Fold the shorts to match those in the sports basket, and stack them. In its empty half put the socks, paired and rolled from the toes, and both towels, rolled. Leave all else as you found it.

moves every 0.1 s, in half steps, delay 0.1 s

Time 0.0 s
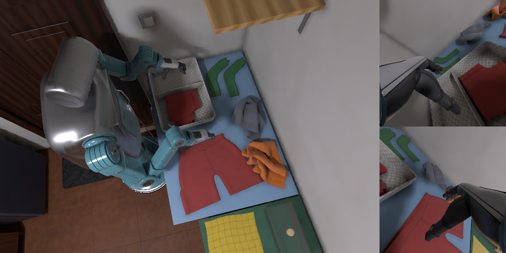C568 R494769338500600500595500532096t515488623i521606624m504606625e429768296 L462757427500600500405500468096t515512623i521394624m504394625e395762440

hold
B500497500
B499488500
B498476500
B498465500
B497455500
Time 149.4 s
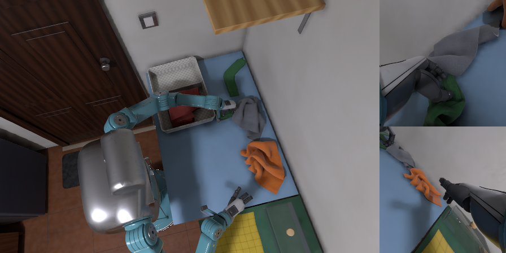C568 R539786265531593521577462551000t564596580i523581605m505585611e477771178 L535806392500600500411500455036t515479624i521428625m504427625e443772397

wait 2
L500500500
hold
L500502500
L500504500
L500506500
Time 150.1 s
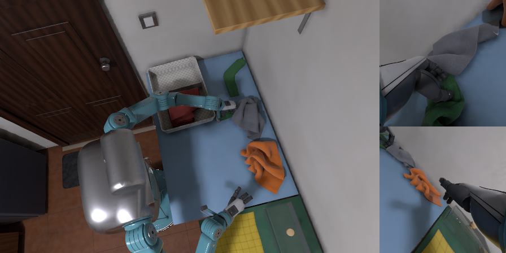C568 R539786265531593521577462551000t564596580i523581605m505585611e477771178 L535806392500600500411500455036t515479624i521428625m504427625e443771398

L500506500
L500506500
L500508500
L500508500
Li500499500
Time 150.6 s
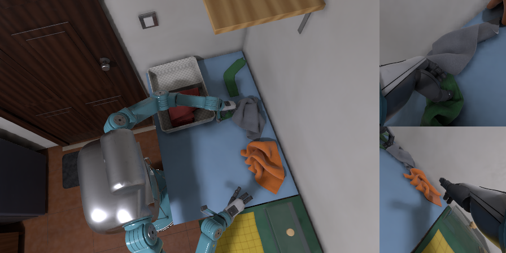C568 R539786265531593521577462551000t564596580i523581605m505585611e477771178 L536807392501600500411501455036t515479624i521429625m504428625e443772397

L498508499m500500501
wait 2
Lt500499500m500501500
Lt500495500i500504500m500505500
hold
Lm500505500
Lt500496500i500504500m500505500
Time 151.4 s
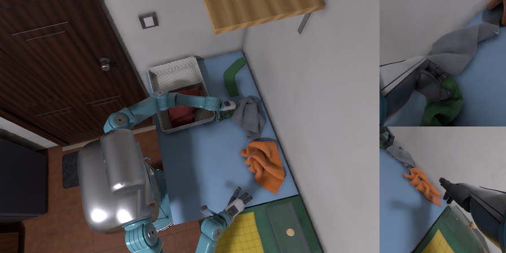C568 R539786265531593521577462551000t564596580i523581605m505585611e477771178 L536807392501600500411501455029t515475624i521431625m504432625e443772397

Lt500496500m500505500
L498506499i500504500m500505500
Lt500496500i500504500m500505500
Lt500496500m500505500
Lt500496500i500503500m500505500
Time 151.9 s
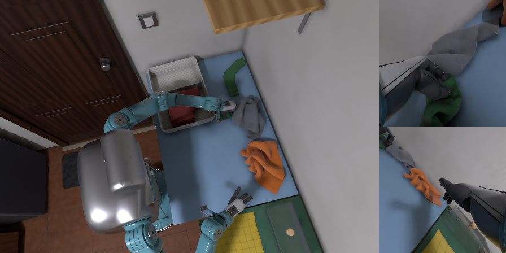C568 R539786265531593521577462551000t564596580i523581605m505585611e477771178 L536807392501600500411501455017t515470624i521437625m504440625e443772397

L497508501t500496500i500503500m500505500
Lt500496500i500503500m500505500
Lt500495500i500503500m500505500
Lt500495500i500503501m500505500
Lt500495500i500503501m500505500
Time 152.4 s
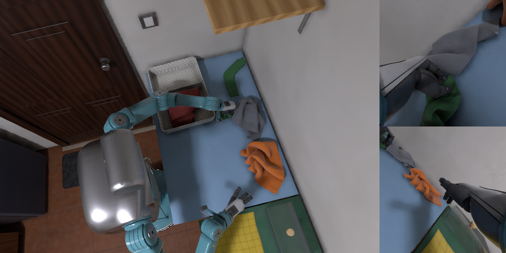C568 R539786265531593521577462551000t564596580i523581605m505585611e477771178 L535807392501600500411501455006t515465625i521441625m504446625e443772398

Lt500494500i500504500m500505500
L498508499t500494500i500506500m500506500
Lt500493499i500506500
L498508499t500497499i500506500m500501499
L498508499i500507498
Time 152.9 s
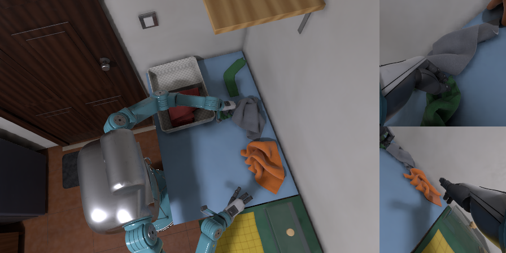C568 R539786265531593521577462551000t564596580i523581605m505585611e477771178 L536807392501600500411501455001t515464626i521447626m504450627e443772398

Lt501488496m500505497
Lt502478492i499512495m500509496
Lt503469488i498517492m501512495
Lt503468487
L497508501t503469487
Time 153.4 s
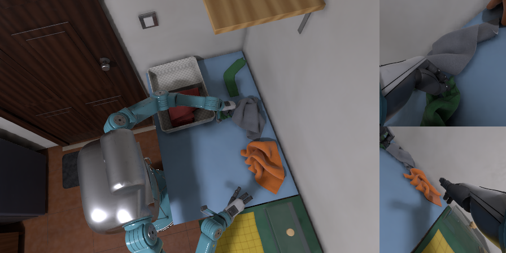C568 R539786265531593521577462551000t564596580i523581605m505585611e477771178 L535807392501600500411501455000t515463625i522449626m504450626e443772397

Lm500511494
L496508499
hold
L496508499
hold
L496508499
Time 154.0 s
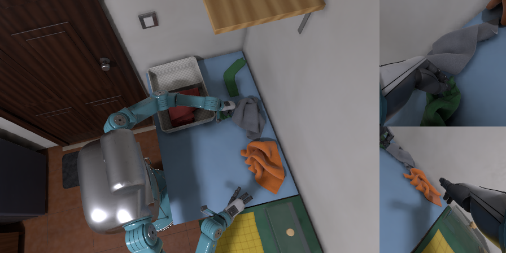C568 R539786265531593521577462551000t564596580i523581605m505585611e477771178 L535807391501600500411501455000t516462625i522449626m507450627e442772398

hold
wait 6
L498490499499502502500
L497478497500504500500
L498458493503506499500
R500500500 L497442491503508497500
